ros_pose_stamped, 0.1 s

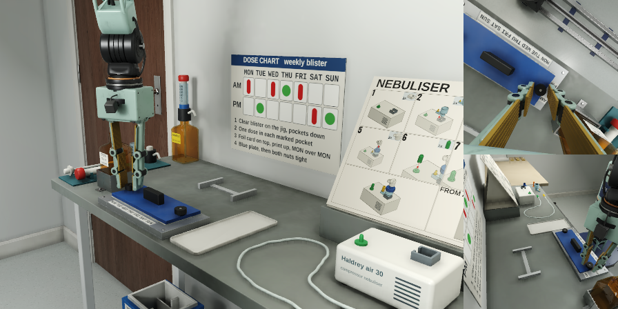R 597 499 59, 0 1 -100, -44 90 1, 35. Camera 49 -508 408, 65 72 -24, 74 -67 0
pose: {position: {x: 0.5974, y: 0.4987, z: 0.0592}, orientation: {x: -0.225, y: 0.974, z: 0.005, w: 0.002}}
gripper: {position: 0.0348}

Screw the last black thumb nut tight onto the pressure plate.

pose: {position: {x: 0.5973, y: 0.4987, z: 0.0593}, orientation: {x: -0.221, y: 0.975, z: 0.005, w: 0.003}}
gripper: {position: 0.0198}
